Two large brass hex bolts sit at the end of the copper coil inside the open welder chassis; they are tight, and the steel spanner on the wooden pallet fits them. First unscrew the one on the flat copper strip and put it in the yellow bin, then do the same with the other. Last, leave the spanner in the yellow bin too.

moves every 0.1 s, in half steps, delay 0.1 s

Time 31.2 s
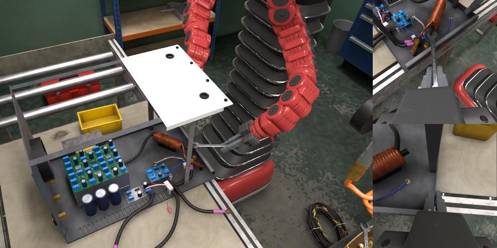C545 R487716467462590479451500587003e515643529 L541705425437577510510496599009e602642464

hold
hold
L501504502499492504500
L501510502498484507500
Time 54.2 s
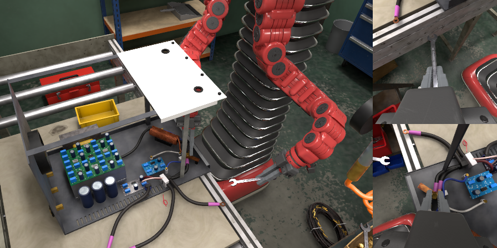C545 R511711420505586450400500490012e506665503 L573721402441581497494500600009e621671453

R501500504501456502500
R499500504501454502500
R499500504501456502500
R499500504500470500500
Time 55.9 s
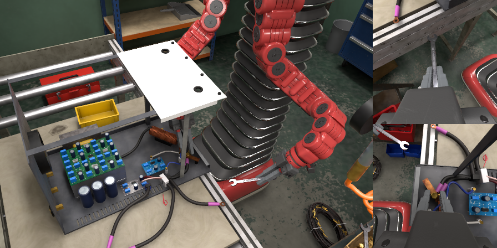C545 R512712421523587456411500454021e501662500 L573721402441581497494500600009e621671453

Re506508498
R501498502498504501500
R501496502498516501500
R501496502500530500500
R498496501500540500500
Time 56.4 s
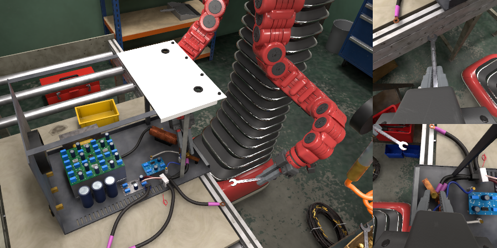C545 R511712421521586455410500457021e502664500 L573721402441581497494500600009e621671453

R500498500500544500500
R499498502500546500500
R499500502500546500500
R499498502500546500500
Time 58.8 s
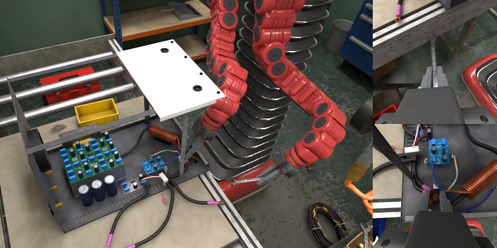C545 R509712422453586483465500594021e541658483 L573721402441581497494500600009e621671453

R505496503499544498500
R505496503498546499500
R505496505499542498500
R503496503500528500500
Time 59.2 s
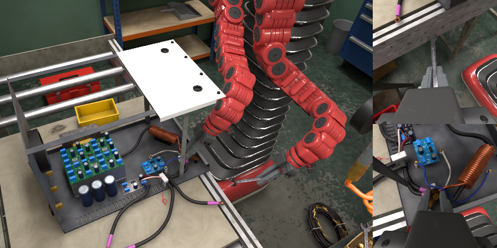C545 R509712422450587497493500600021e547648474 L573721402441581497494500600009e621671453

hold
hold
hold
hold
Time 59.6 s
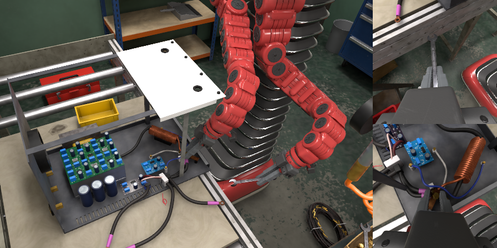C545 R510712422450586503505499600021e549640468 L573721402441581497494500600009e621671453

R502496501498500501479
hold
hold
hold
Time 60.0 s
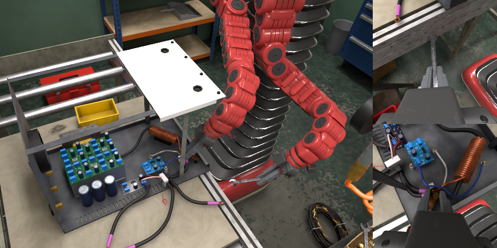C545 R510712422450586503505500600019e549640468 L573721402441581497494500600009e621671453

hold
R497496503
R497496503500498500500
R497498503500486500500
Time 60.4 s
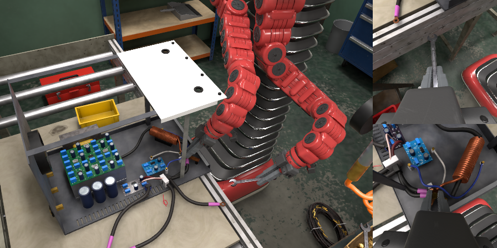C545 R510712422450587503505500600012e549641469 L573721402441581497494500600009e621671453

R496496501500470500500
R496496501498458501500
R496498501499454502500
R494502502499454502500
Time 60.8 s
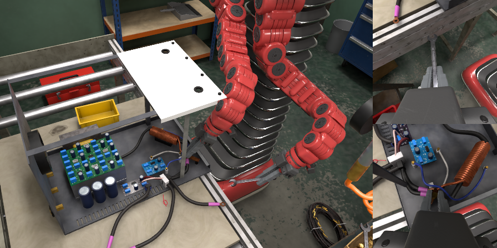C545 R510711422451587495491500600012e547649475 L573721402441581497494500600009e621671453

R494504502501456502500
R496504501502456501500
R496504499502456501500
R496502499501454502500
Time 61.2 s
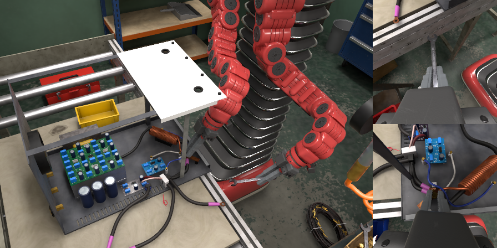C545 R510711422454587481464501593012e541658483 L573721402441581497494500600009e621671453

R496502501500454500500
R496502501501454502500
R498502501501456502500
R498502501501456502500
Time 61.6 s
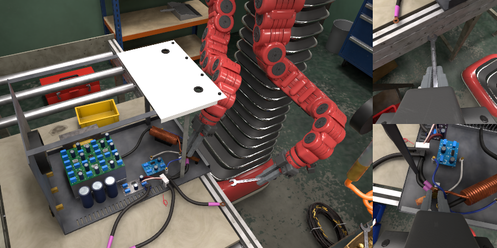C545 R511711421461587469439501579012e534664490 L573721402441581497494500600009e621671453

R498502501501454502500
R498504501501454502500
R498504501501454502500e451508525
R498504501502456501500
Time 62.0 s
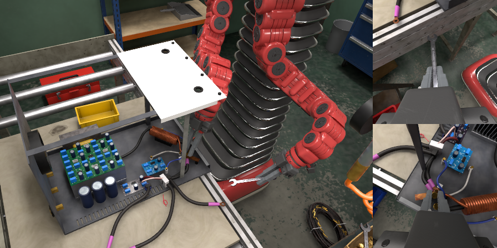C545 R511711421470586459420501559012e527667496 L573721402441581497494500600009e621671453

R498504501502456499500
R498504501502454499500
R498502501500454500500
R498502501501454502500
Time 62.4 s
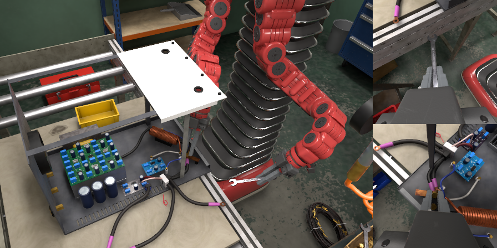C545 R511711421483587453406501535012e518667500 L573721402441581497494500600009e621671453

R499502502501456502500
R499502502501456502500
R499502504501456502500
R499502504501454502500
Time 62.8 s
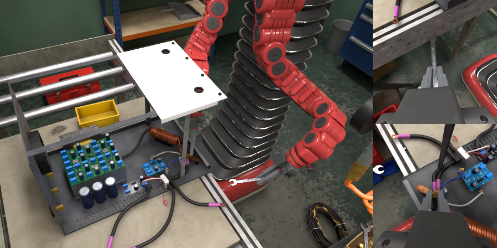C545 R511711421497586450400501508012e511667502 L573721402441581497494500600009e621671453

R499502504501454502500
R499502504501454502500
R499502504501456502500
R499502504501456502500
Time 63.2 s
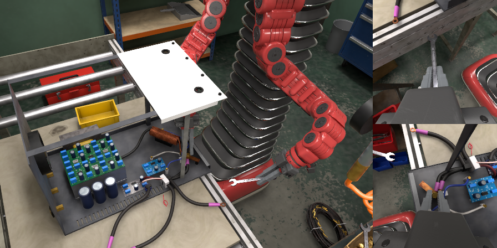C545 R512711421511586451402501480012e506666502 L573721402441581497494500600009e621671453

R500502506501458502500
R500502506501470502500
hold
hold
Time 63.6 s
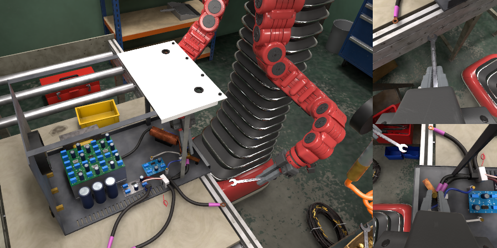C545 R512711421523586455410501456012e502664499 L573721402441581497494500600009e621671453

hold
R499502504
hold
hold
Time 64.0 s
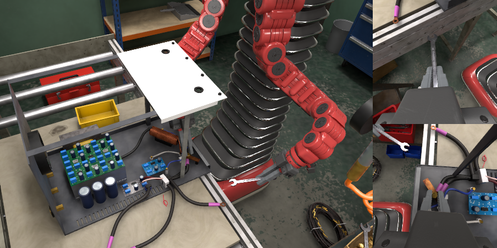C545 R512711421523586455411500455012e501664499 L573721402441581497494500600009e621671453

R499502504500500500510
R499502504500500500509
hold
hold
R501498502501506502500
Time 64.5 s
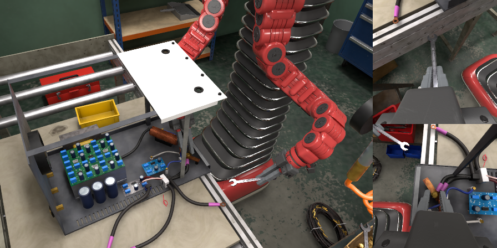C545 R512711421523586455411500454020e501664500 L573721402441581497494500600009e621671453

R500498500500520500500
R499498498502534499500
R499498498500542500500
R500498500500544500500
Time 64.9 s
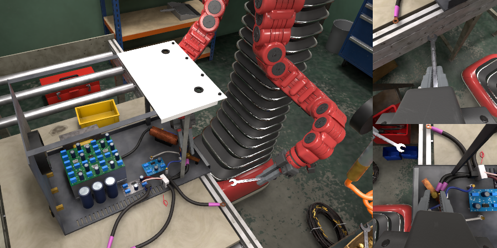C545 R512712421519587454407501464020e503665500 L573721402441581497494500600009e621671453

R499498502500546500500e523506510
R497500503500546500500
R496498501500546500500
R499498502500544500500
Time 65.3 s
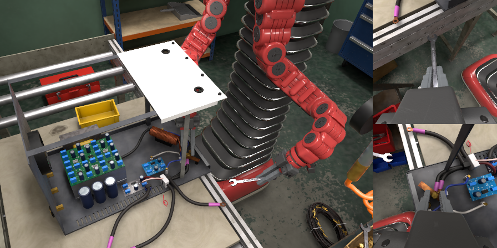C545 R511712420505587451400501491020e507666502 L573721402441581497494500600009e621671453

R499498502500546500500
R499498502501546502500
R499496502501546502500
R499496504501544502500
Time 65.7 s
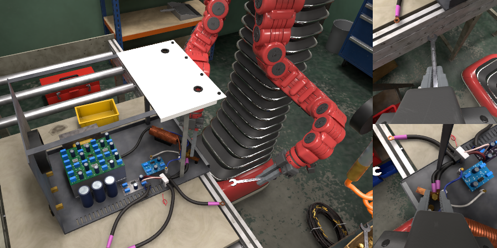C545 R511712420491587451402501519021e514667501 L573721402441581497494500600009e621671453

R499498504500544500500
R501498504500544500500
R502500506500546500500
R503500505500546500500
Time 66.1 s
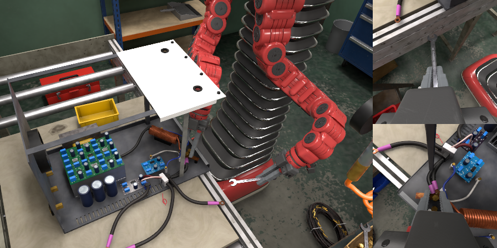C545 R510711420478587455411500545021e521667498 L573721402441581497494500600009e621671453

R503500505500546500500
R503500505501544498500
R506500507501544498500
R505498505500544500500
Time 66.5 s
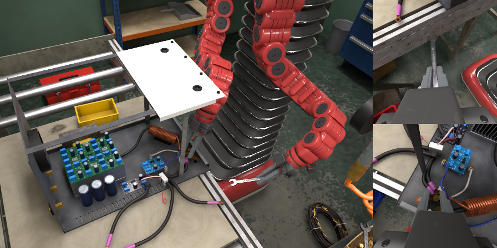C545 R510712421466587464427500568021e529665493 L573721402441581497494500600009e621671453

R505498503500544500500
R505498503499544498500
R505498503499544498500
R505496503499546498500
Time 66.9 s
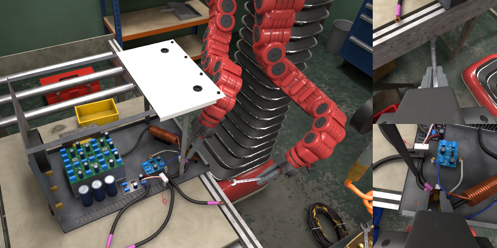C545 R509712421457587475448499585021e537661487 L573721402441581497494500600009e621671453

R505496505500546500500
R505496505499544498500
R505498505498544499500
R503498503498544499500
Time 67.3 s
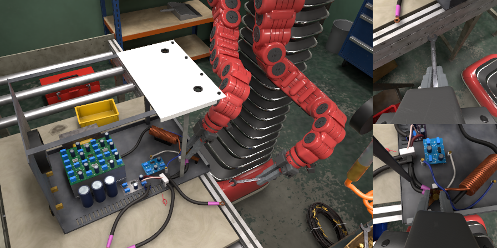C545 R510712421452587488474499597021e544655479 L573721402441581497494500600009e621671453

R503498505500544500500
R503496505500538500500
R503496505500524500500
hold
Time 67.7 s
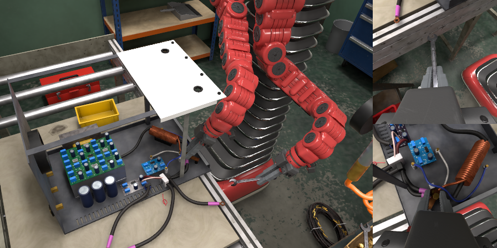C545 R510712422450587501501499600020e549642469 L573721402441581497494500600009e621671453

hold
hold
hold
hold
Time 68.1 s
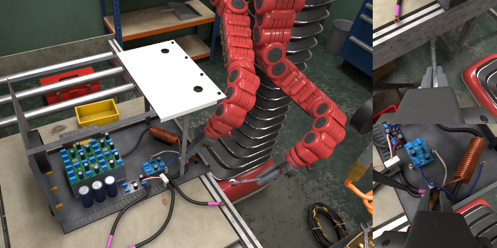C545 R510712422450587503505500600021e550639468 L573721402441581497494500600009e621671453

hold
R500496506
R500496508
hold
R499496504
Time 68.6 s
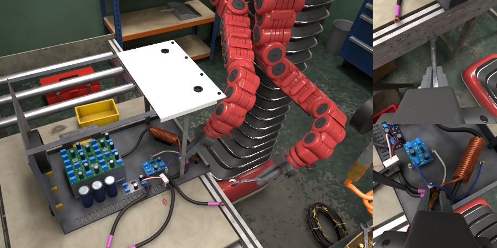C545 R510712422450587503505500600021e550640468 L573721402441581497494500600009e621671453

hold
R499498502500500500479
hold
hold
hold
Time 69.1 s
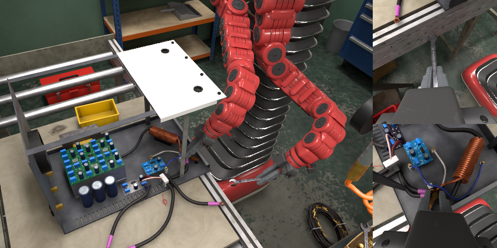C545 R510712422450587503505499600013e549640469 L573721402441581497494500600009e621671453

R501496502500498500500
R501498502500486500500
R501496502498472501500
R501496502498460501500
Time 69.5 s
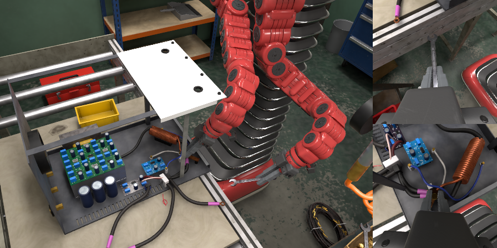C545 R510712422451587502503499600012e549641469 L573721402441581497494500600009e621671453

R501498502498454501500
R499502502501454502500
R498504501502454501500
R500504500502454501500
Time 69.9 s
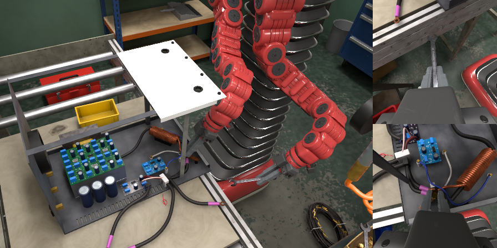C545 R510711422452587488477501597012e544655480 L573721402441581497494500600009e621671453

R500504500502454499500
R500504500500454500500
R500504500500454500500
R500504500500454500500
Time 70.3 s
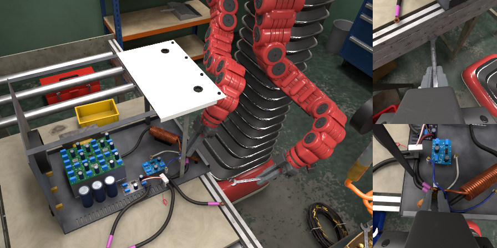C545 R510711422457587475451501587012e537661487 L573721402441581497494500600009e621671453

R500504500502454499500
R500504500502454501500
R500504500501456502500
R500504500501456502500
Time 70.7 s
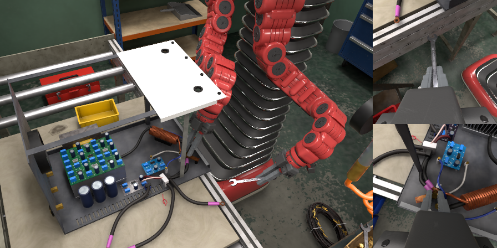C545 R510711422466587464429501570012e529665493 L573721402441581497494500600009e621671453

R500504500500454500500
R501504502502454499500
R501504502500454500500
R501504502501454502500
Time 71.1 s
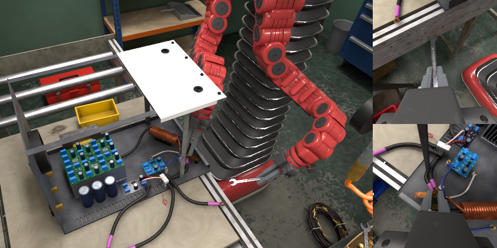C545 R511711421477587456412501547012e522667498 L573721402441581497494500600009e621671453

R502504501501454502500
R502504501502454501500
R501504502502456499500
R501504504502454499500
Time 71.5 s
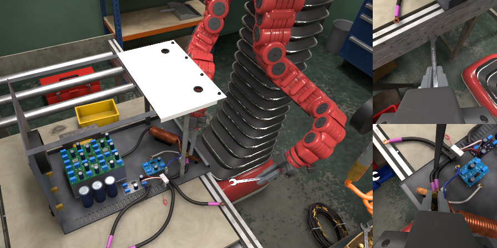C545 R511711421490586451402500521012e515667501 L573721402441581497494500600009e621671453

R501504504500454500500
R501504504501454502500
R502504506501456502500
R502504506502456501500
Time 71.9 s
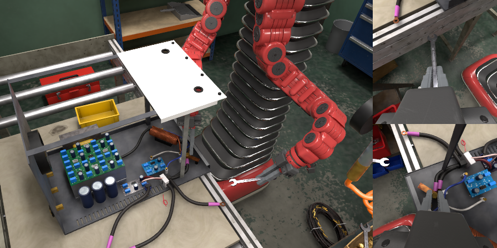C545 R511711421504586450400501493012e508667502 L573721402441581497494500600009e621671453

R502504506502454501500
R502504506502454501500
R502504506501456502500
R502504506501470502500
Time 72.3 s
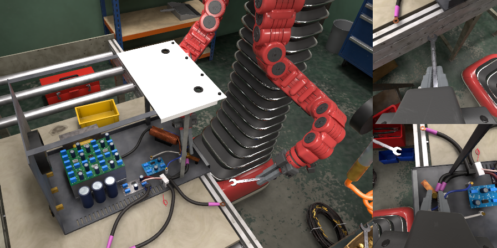C545 R512711421518586453406501466012e503665500 L573721402441581497494500600009e621671453

R500504506500484500510
R499504504500494500509
R501502504
hold
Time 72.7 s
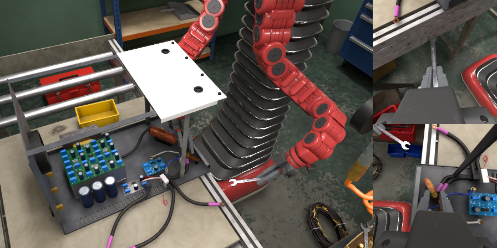C545 R512712421524586456412501453021e501664499 L573721402441581497494500600009e621671453

R501496504501502502500
R499496502500516500500
R499496502500530500500
R499496502500540500500
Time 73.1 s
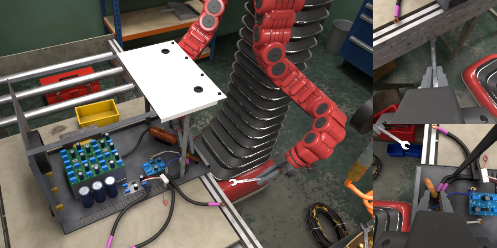C545 R512711421523587455411500455021e501664500 L573721402441581497494500600009e621671453

R500496500500544500500e522508513
R500498500500546500500
R499500502500546500500
R499498502500546500500
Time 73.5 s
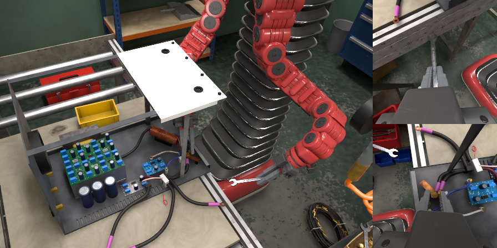C545 R511711421511587451402500479021e505666502 L573721402441581497494500600009e621671453

R498496501500546500500
R498498501500546500500
R499498502500546500500
R499498504501546502500
